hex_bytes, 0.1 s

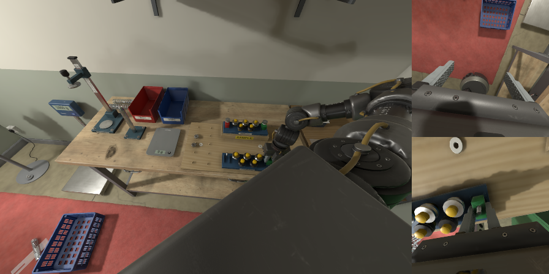R 331 647 365, 0 100 -1, 100 0 -10, 23. L -866 485 -124, -2 100 1, 9 -1 100, 110. Base. Head -32 52. Camera 703, -1 78 63, 100 1 0

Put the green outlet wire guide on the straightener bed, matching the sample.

8017FD80580380B801A7F8037FD803800800800000800800800800800
